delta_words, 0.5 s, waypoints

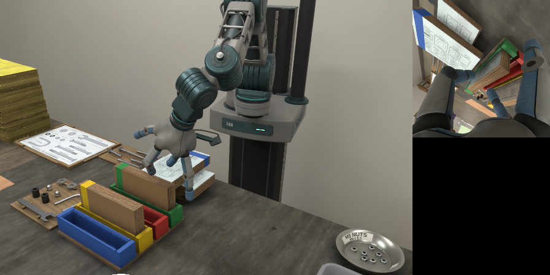R -112 461 835, -35 88 31, -68 -2 -74, 41, tips 0 -30 157, 113 0 147, 0 30 157, -111 0 148. Base. Camera 620, 0 41 91, 100 -1 0

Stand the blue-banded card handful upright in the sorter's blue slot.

R left 12 up 4 away 64 tipnear 7 cw 21 tipright 22 open 1t500499500i511500491m500500500r487500490 B501500500
